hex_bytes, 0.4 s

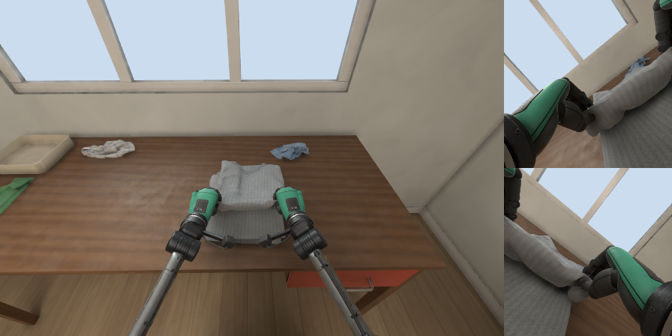R 85 544 441, -11 76 64, -14 -65 75, 2, tips 19 32 124, 22 50 126, 2 48 126, -12 48 122, -28 49 109. L -115 545 438, 10 76 65, -12 65 -75, 3, tips 12 -30 124, 21 -48 125, 2 -49 126, -13 -48 122, -28 -49 110. Base. Head 0 42. Camera 1482, 0 67 74, 100 0 0

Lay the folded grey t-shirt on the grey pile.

83960985285C7FD7FAFFF8008008008008008008008008008008008008008008008399EF8447A07FF805FFF800800800800800800800800800800800800800800800800800800800800
